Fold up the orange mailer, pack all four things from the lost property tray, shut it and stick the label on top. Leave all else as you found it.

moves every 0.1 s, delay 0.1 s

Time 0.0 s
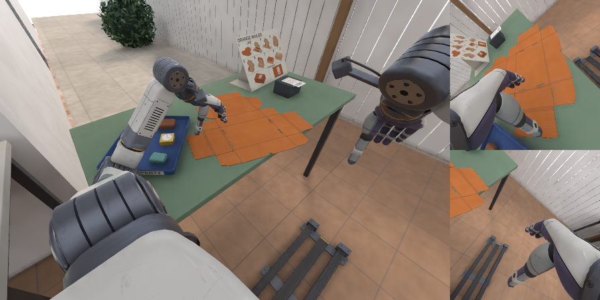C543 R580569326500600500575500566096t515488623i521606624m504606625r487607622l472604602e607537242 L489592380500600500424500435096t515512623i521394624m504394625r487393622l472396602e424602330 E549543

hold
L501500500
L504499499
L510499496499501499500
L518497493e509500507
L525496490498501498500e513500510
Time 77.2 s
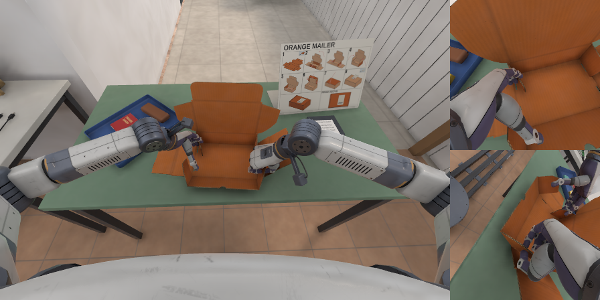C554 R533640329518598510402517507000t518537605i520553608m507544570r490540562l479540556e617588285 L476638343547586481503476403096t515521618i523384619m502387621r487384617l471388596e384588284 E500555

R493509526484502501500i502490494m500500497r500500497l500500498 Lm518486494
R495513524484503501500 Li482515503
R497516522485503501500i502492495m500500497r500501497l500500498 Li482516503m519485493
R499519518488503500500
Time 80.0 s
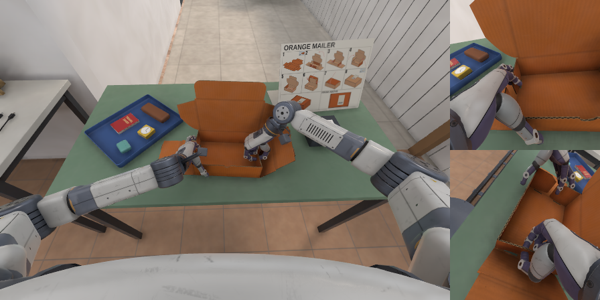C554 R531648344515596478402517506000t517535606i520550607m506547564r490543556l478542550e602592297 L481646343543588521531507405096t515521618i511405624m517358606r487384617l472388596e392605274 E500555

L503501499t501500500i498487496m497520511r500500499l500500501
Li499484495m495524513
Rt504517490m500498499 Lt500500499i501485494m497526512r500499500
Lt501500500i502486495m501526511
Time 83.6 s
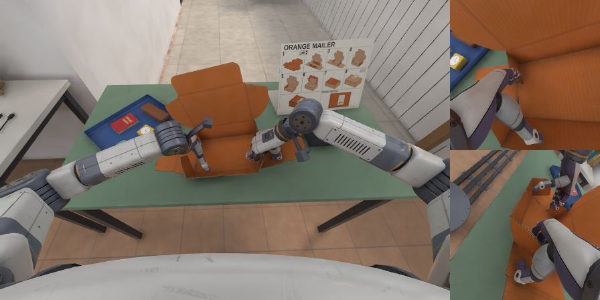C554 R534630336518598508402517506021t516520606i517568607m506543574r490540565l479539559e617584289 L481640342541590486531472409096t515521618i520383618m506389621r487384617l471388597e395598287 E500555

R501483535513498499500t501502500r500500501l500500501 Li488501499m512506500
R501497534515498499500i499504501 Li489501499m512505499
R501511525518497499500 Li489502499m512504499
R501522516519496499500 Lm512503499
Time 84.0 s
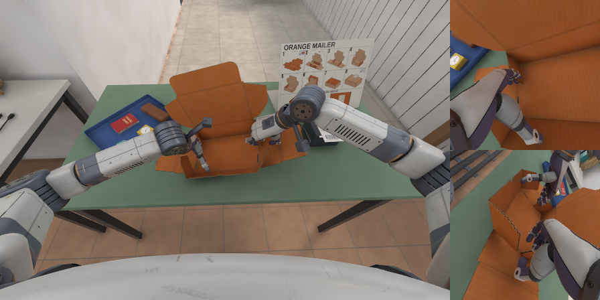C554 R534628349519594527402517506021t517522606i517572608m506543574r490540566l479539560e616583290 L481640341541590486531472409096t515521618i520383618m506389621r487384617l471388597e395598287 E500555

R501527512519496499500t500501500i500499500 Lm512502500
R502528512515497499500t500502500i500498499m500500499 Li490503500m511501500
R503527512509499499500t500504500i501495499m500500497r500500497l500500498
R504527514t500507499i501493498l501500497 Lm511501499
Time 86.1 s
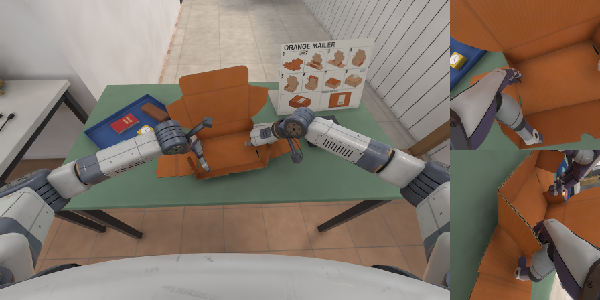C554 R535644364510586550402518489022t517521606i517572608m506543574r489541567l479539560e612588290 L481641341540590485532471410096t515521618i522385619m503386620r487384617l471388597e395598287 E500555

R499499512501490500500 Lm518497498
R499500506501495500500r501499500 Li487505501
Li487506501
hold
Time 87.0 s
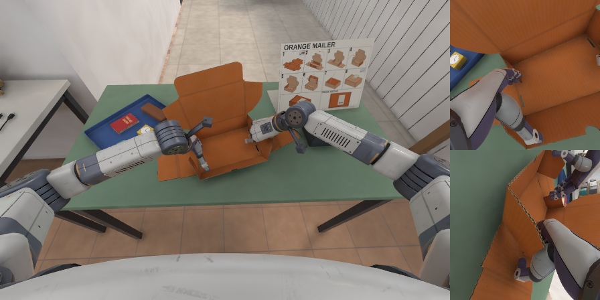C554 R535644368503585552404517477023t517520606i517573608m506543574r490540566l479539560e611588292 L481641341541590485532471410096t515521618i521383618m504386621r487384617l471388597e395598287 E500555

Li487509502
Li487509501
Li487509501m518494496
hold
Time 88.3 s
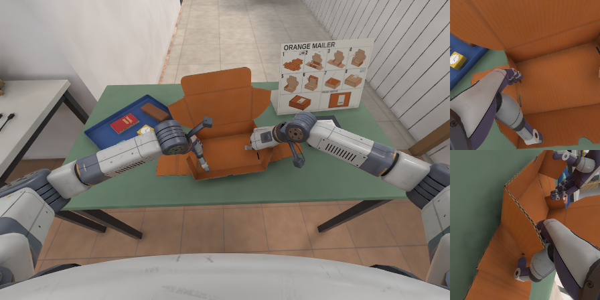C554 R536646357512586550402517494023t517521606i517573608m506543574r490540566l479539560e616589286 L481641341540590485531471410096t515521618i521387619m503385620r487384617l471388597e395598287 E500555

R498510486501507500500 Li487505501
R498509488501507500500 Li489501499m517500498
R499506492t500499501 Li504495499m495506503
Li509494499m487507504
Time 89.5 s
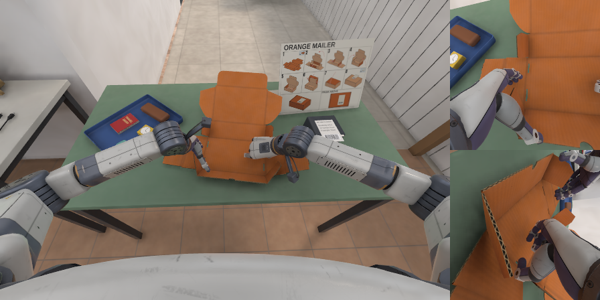C554 R535649351516585550402517503023t517520606i517573608m506543574r490540567l479539560e617592282 L481640341542590486531471410096t515521618i521386619m504385621r487384617l471388597e395597287 E500555

R496470506 L505463508
R499462504 L510457507500501500500i500499500r500501500
R503457500499500500500 L512460506501504500500i500500501
R508454498498501501500 L512470504502508501500t500499501i500502501m500501501r500502501l500501501
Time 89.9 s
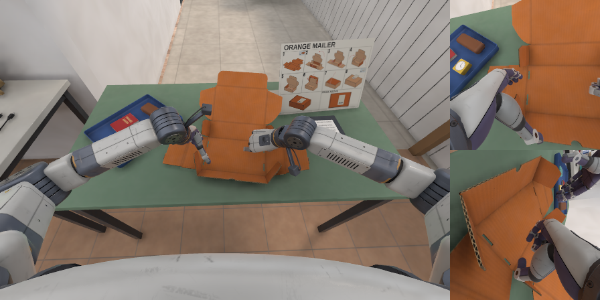C554 R535638353516585550402517503023t517520606i517573608m506543574r490540567l479539560e618587285 L483627344542590486531471409096t515521618i521385619m504385621r487385617l471388597e398593293 E500555

R515462496494501504500 L509484504504513502500t500496501i500503501m500502501r500501501e501489509
R521476495490502508500i500501500 L507495504505517502500t500499501i500502501r500502501
R527486494486503511500 L505501505506520502500t500497501i500502501l500501501
R529491494485503512500 L505501504506520501500t500499501m500502501r500502501l500502501
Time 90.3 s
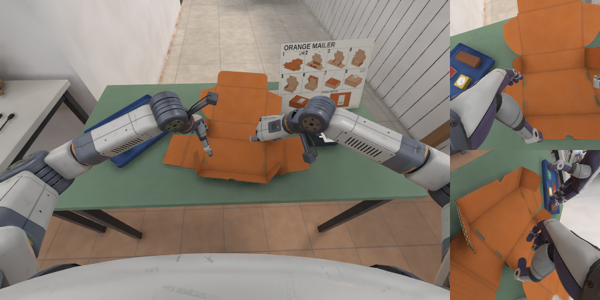C554 R541625351511590542401511504023t517520606i517573608m506543574r490540567l479539560e624580282 L487621346537591483514477404096t515519619i521388620m504387621r487387618l471389598e398590295 E500555

R531492494485503513500 L504502504506520502500t501496502i500502501
R530493494485503513500t500499500 L504502504505519502500t501500501m500502502r500501501l500502501
R530493494484504513500 L505502504505519502500t500496501m500501500r500501501
R530494493484503512500 L505501504505520501500t500499500i500501501m500502501r500502501l500502501
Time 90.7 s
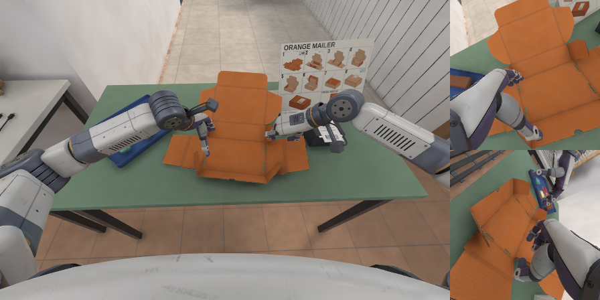C554 R551622348497597523400495507024t517520606i517574608m506543574r490540567l479539560e629577275 L488622347530594481488484402096t515517621i521390621m504389623r487388619l472391599e397588296 E500555

R521495495489502509500 L505501504506520501500t500497501
R510498498 L505501503506520502500t500501500i500502501m500502501r500502501l500501501
L505501503506519502500t500497501i500503501
R500500500 L504501504506519502500t500501500i500502501m500502501r500502501l500502502
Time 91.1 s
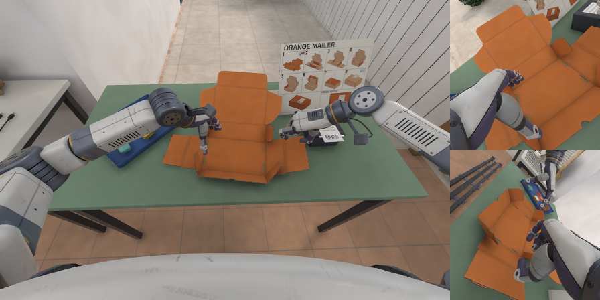C554 R558621346487599510402486511024t517519606i517574608m506543574r490540567l479539560e630576273 L490623349522596481463490408096t515514621i521391623m504391624r488390620l472393600e397587297 E500555

L504502504506520502500t500499500m500501500
L505502503505520502500t500492502i500505501m500503500r500502501e501493505
L505501503505519502500t500498501i500502501m500502501
L505501503505519501500t500496502i500502501m500501501r500502501l500501501
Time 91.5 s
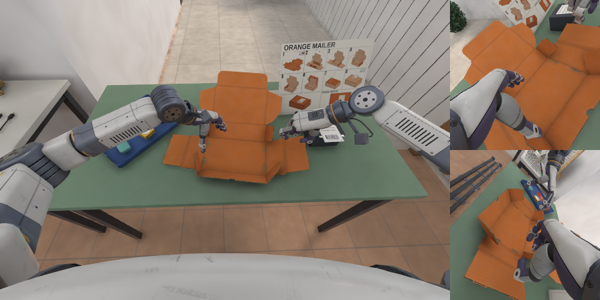C554 R558621346487599510402486511024t517519606i517574608m506543574r490540567l479539560e631576272 L491623350515597483440495420096t515510623i521396624m504393624r488393621l472395602e398585298 E500555

L505501504506520501500t500504499i500500501
L505502503506520502500t500499500m500501500r500502500l500502501
L505502503506520502500t500490503i500505502m500504501
L505502503505520502500t500499501i500501500m500503500r500502500
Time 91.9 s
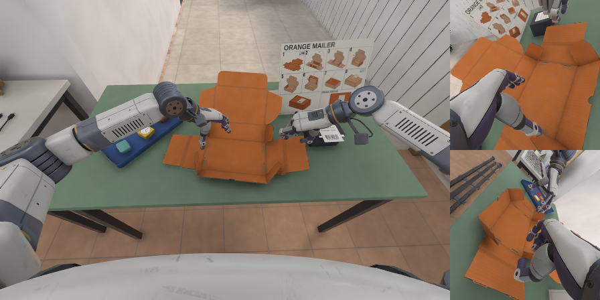C554 R558621346487599510402486511024t517519606i517574608m506543574r490540567l479539560e631576272 L493624351509599488421499438096t515510623i521397625m504394625r488395622l472397603e400584301 E500555

L504501503505519502500
L504501503506519502500t500503499i500499500m500501500r500502500l501501501
L504501503506519502500r500501500
L505502503506520502500t500499500i500502500r500501500l500499500
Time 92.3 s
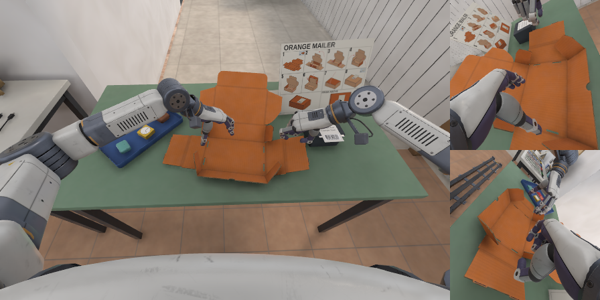C554 R558621346487599510402486511024t517519606i517574608m506543574r490540567l479539560e631576272 L494624353503600494408501460096t515509624i521397625m504397625r488397622l472398603e403583303 E500555

L506506503505518502500i500501500m500501500l500501501
L508512504504516501500
L511525507503510501500
L515538508
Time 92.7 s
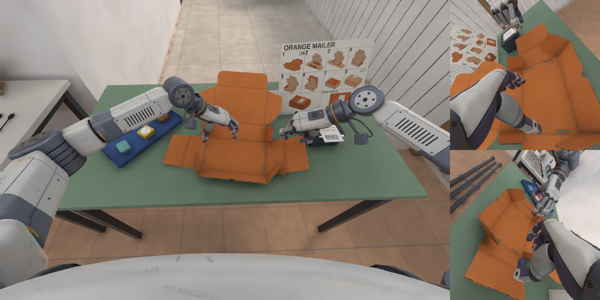C554 R558621346487599510402486511024t517519606i517574608m506543574r490540567l479539560e631576272 L497628354501600499402500483094t515508624i521398625m504398625r488398622l472399604e408585305 E500555

L512533506e515511502
L506518503500500500500
hold
hold
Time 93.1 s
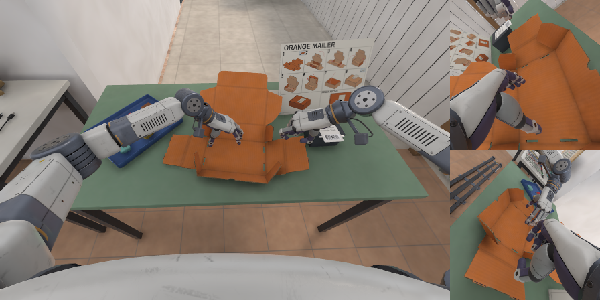C554 R558621346487599510402486511024t517519606i517574608m506543574r490540567l479539560e630576272 L500638356500600500401500485094t515508624i521398625m504398625r488398622l472399604e412588306 E500555

hold
hold
L500514500
L500528500
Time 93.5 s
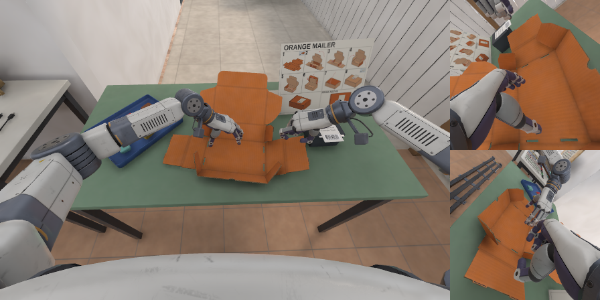C554 R558621346487599510402486511024t517519606i517574608m506543574r490540567l479539560e631576272 L501638357500600500401500485094t515508624i521398625m504398625r488398622l472399604e412588305 E500555

L500535500500501500500
L500531500
L500524500
L499518499
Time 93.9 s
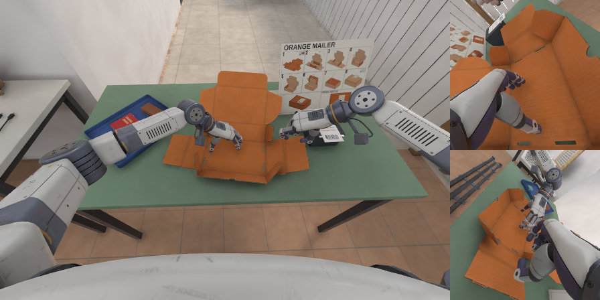C554 R558621346487599510402486511024t517519606i517574608m506543574r490540567l479539560e631576272 L500650356500600500401500485094t515508624i521398625m504398625r488398622l472399604e415593303 E500555

L495511497500498500500
L489507495500497501500
L484506493499496501500m500501501
L482505492499496501500
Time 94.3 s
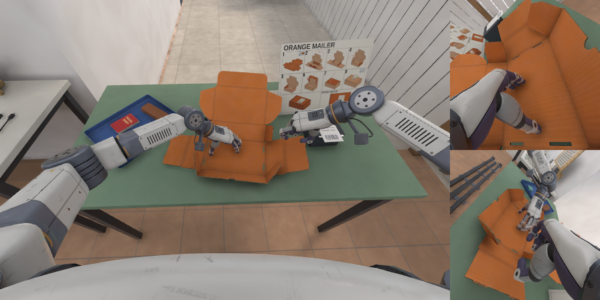C554 R558621346487599511402486511024t517519606i517574608m506543574r490540567l479539560e631576273 L499652356501600501401501483096t514507624i521398625m504394624r488398622l472399604e412595302 E500555

L481505492499495501500t501499500i500501500m500499500
L482505492499496501500t501495502i500503501m500501501
L482505493499496501500t501493502i500504501
L483507493499496501500t502496501
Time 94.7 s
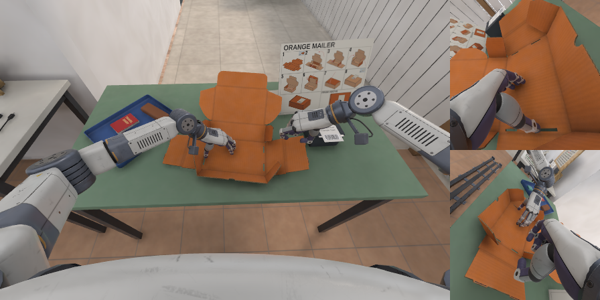C554 R558621346487599511402486511024t517519606i517574608m506543574r490540567l479539560e631576273 L493652353501600501402501478091t513503625i521400626m504393625r488398622l472399604e406594298 E500555

L487511495t502497501i500503501e489500493
L492516496m500501500
L495517497t504504500i500501500
Lt504502500i500501500
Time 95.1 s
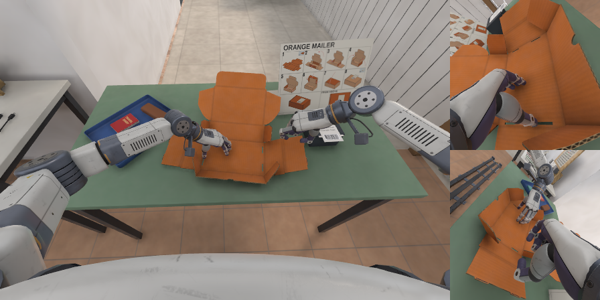C554 R558620346487599511402486511024t517519606i517574608m506543574r490540567l479539560e630576273 L490652353499600501403500475081t511495627i521403627m504395625r488398622l472399604e403593298 E500555

L494517498t504500500i500502500m500501500
Lt504500500
Lt504501500i500501500
R508504503498500504500 Lt504504499i500499500m500500501
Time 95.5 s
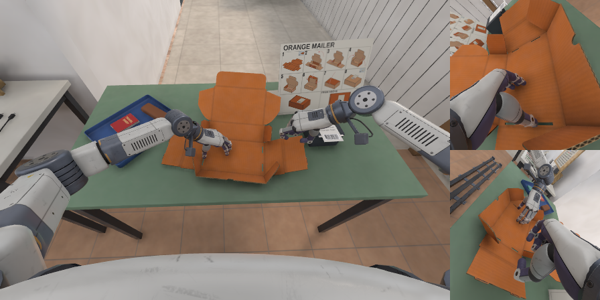C554 R558620346487599511402486511024t517519606i517574608m506543574r490540567l479539560e630576273 L490652353499600501403499475081t511496626i521403626m504395625r488398622l472399604e404593299 E500555

R523510503497499511500e505501489 Lt504506499m500499500
R538515503496499517500 Lt504507499i500498500
R544518503497499520500 Lt504508499
R539523503497499517500 Lt504509499i500498499
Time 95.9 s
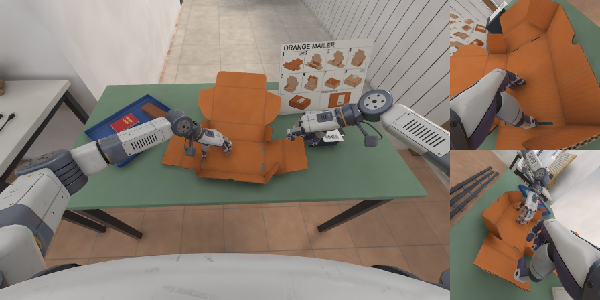C554 R567623346472596507405472510024t517519606i517574608m506543574r490540567l479539560e632578268 L490652353499600501403499475083t511496626i521402626m504395625r488398622l472399604e404593299 E500555

R529532502498499511500 L494517497t504509499
R513535502t500501500i500498500r500500499 Lt504509499
R495530503t500505499i500495498m500500498r500500498l500500498 Lt504510499i500498500
R481523504t500502499i500498499m500501500r500500499l500500499
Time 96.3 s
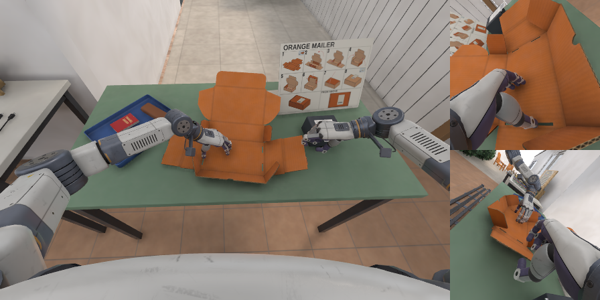C554 R576633346459591505409459510024t517520606i517573608m506543574r490540566l479539560e630583268 L490652353499600501403499475084t511497626i521401626m504395625r488398622l472399604e403593299 E500555

R475521504t500508498i501493498m500500499r500500498l500500499
R479516504t500501500i500498500m500500501r500500501l500500501 Lt503505499i500501500m500499501
R489509503t501506499i501494499m500500498r500501499l501500499 Lt503501500i500503501m500501501
Rt500498501i499503502m500500501r500500501l501500501 Lt503497500i500505501m500502501
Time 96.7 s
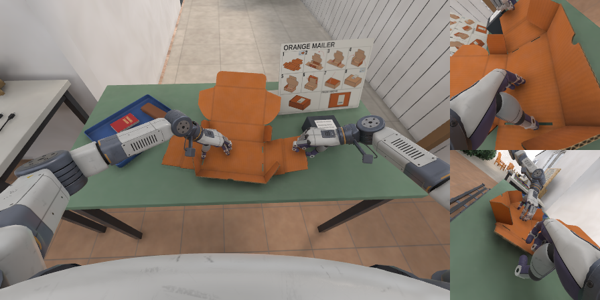C554 R569641347460591505409459510014t517526605i517567606m506544573r490540565l478539559e627588270 L490652353500600501403500475089t512500626i521399626m504395624r488398622l472399604e404593298 E500555

Lt503498500i500504501m500501501
Rt500502501i500497501l500500501 Lt503500500i500502500
Ri501495500 Lt503502500m500501501
Rt501504500i501495500 Lt503503500i500499500
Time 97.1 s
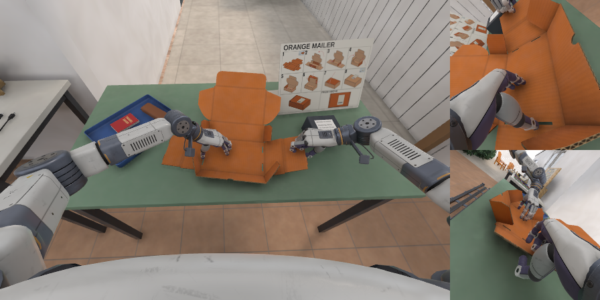C554 R569642347460591505409459510013t517527606i517566608m506543574r490540566l479539560e627588270 L490652353500600501403500475087t512500625i521401626m504394624r488398622l472399604e403593298 E500555

Rt501503500i501495500 Lt503504500m500500501
Ri500495500 Lt503505500
Rt500502500i500495500
Rt499503500i500495500 Lt503500500i500502500m500501501
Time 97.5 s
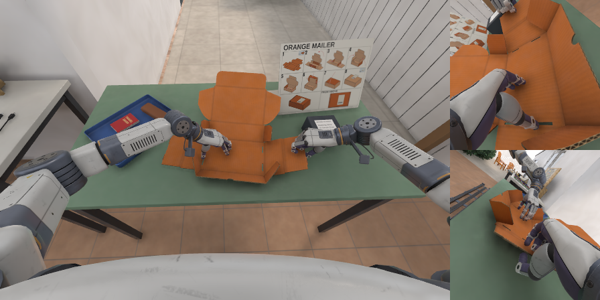C554 R569642347460591505409459510006t518531606i518560608m506543574r490540566l479539560e627588270 L490652353500600501403500475087t512500626i521401626m504394625r488398622l472399604e403593298 E500555

Rt500503500i501495500 Lt503495501i500504501m500502501
Rt500504500i501495500
Rt500502499i500497499 Lt503497501
Rt501508495i501492494m500500498r500501498l500500498 Lt503498501i500502500
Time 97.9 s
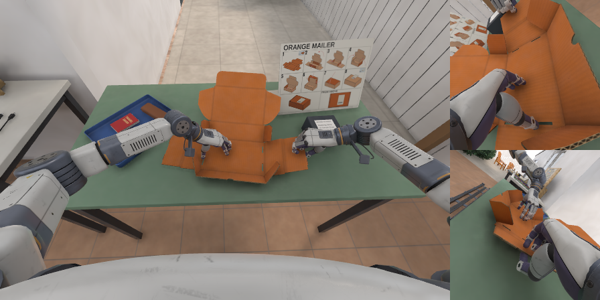C554 R569641347460591505409459510002t517533607i519556609m506543574r490540566l479539560e627588270 L490652353500600501403500475086t512499626i521402627m504394625r488398622l472399604e403593298 E500555

Rt502514491i503487490m500500497r500500497 Lt503497501i500502500
R494496503499500498500t502516491i503486491m500500497r500500497l501500497e501495503 Lt503495501i500503501m500503501
R485487504499500495500t502516492i503486493m500500497r500500497e503489505
R475479505499500492500m500500497r500500497l501501498
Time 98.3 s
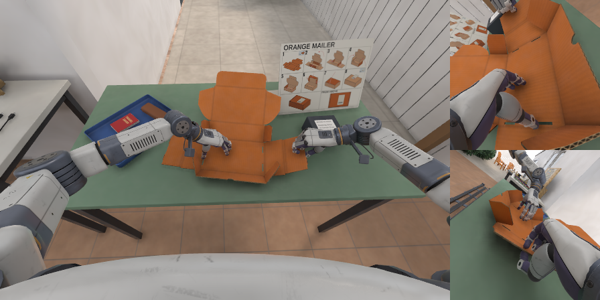C554 R567640348461592504409460510000t518535605i519553605m507543571r490540563l479539557e627587271 L490652353500600501403501475086t512499626i521403627m504394625r488398622l472399604e403593298 E500555

R470476505499500489500t502516492m500500497r500500497l500500498 Lt503493501i500503500m500504501
R468479506498500487500i503488493m500500497r500500497l500500498 Lt503490501i500505501m500505501
R468484505497500485500 Lt503489501
R469489505497500483500m500500497r500501498l500501498 Lt503491501i500504501m500504501
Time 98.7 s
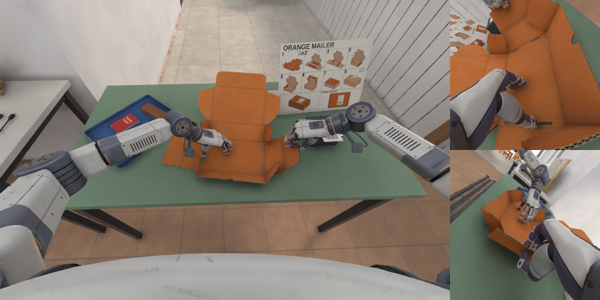C554 R559632349472596504404472510000t518536605i520550606m506545569r491540559l479539554e627583275 L490652353500600502403500475085t512499626i520403627m504394625r488398622l472399604e403593298 E500555

R470493505497500482500 Lt503490500i500505500r500505500l500503502
R470497505497500481500 Lt503492500m500503501
R470499505497500481500i502490493m500500498r499501498l500501498 Lt503494500i500504500
R469502505497501482500 Lt503496500i500503500m500503501
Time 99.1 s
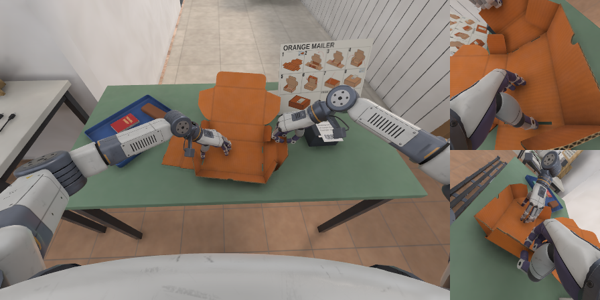C554 R550627350496600501401495511000t518535605i520550606m506547567r491541558l479540553e623579285 L490652353500600502403500475086t512499625i520403626m504394625r488402622l472402606e403593298 E500555

R468505506498501485500e475495531 Lt503499500i501501500m500502500
R467509506498500490500m500499499r500502499l500501500 Lt503500500
R466513506498500495500 Lt503501501i501500500m500501501
R466517506 Lt503502500
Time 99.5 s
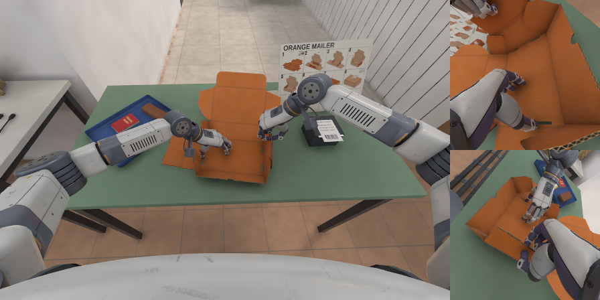C554 R537625352516599499402516511000t518536605i520550607m506548564r490543556l478542551e612577299 L490652353500600502403500475086t512499625i520403626m504393624r488402622l472404606e404594299 E500555

R467520506 Lt503503500i500499500
R483516504499500500500t502516491m500498500 Li500499500
R508507501 Lt503504500
R531500498499500501500t502516492i503487490
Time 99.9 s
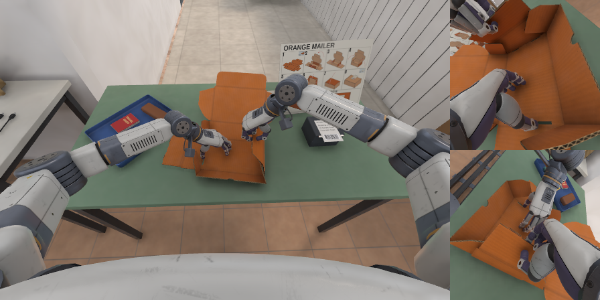C554 R527628353518598499402518511000t518536605i520552608m506548564r490543555l478542551e606579303 L490652353500600502403500475086t512499625i521402626m504393625r488402622l472404606e404594298 E500555

R542500497499500503500
R543503497499500508500m500498500
R541506497500500514500
R538509497501500519500e531504461
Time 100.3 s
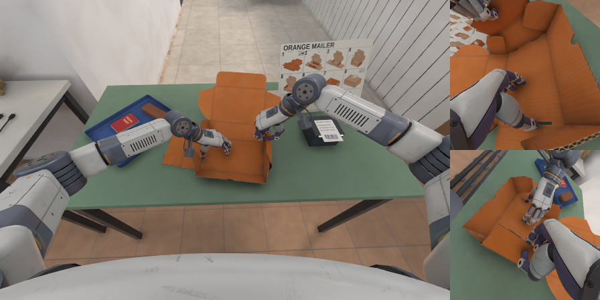C554 R540626351514599499402514511000t518537605i519551607m506546562r490543555l478542551e614577295 L490652353500600502403501475087t512500625i521402626m504394625r488402622l472404606e403593298 E500555

R534512497501500521500
R526511499501500518500t501508496i501494496
R513509500t500501500i500500501m500501500 Lt503504500
Rt500498500i500502500
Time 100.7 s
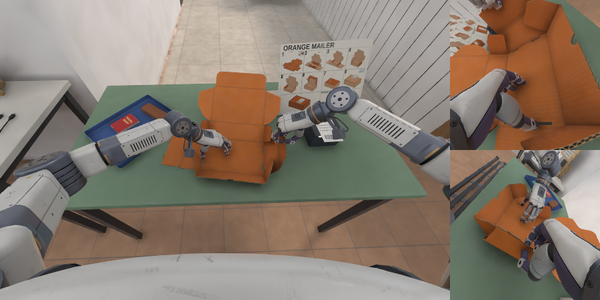C554 R552628349487599502401487511000t518537605i519551607m506545563r490543555l478542551e625580281 L490652353500600502403501475087t512500625i521402626m504394625r488402622l472404606e403594298 E500555

Rt500495500i499505500 Lm500499500
Rt499489500i498514500m500498503r500499502l500499501
Rt499486500i498515500m500497508r500496503l501498505
Rt499489501m500497509r500499505l500499503 Lt503504499
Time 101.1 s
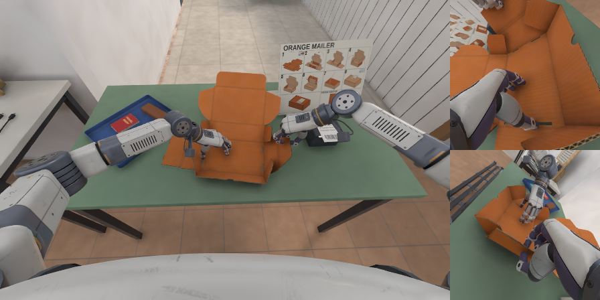C554 R553629349487599502402486511010t517528605i518561607m506545564r490542557l478541552e625580281 L490652353500600501403500475087t512500625i521402626m504394625r488402622l472404606e403593298 E500555

Rt500497501m500499507r500499504l501499505
R501496502500500501500t500499501i500503501m500501504r500500506l501499504
R504487502m500501503
R506478501500500502500t499497500i499504500r500500502l500500502
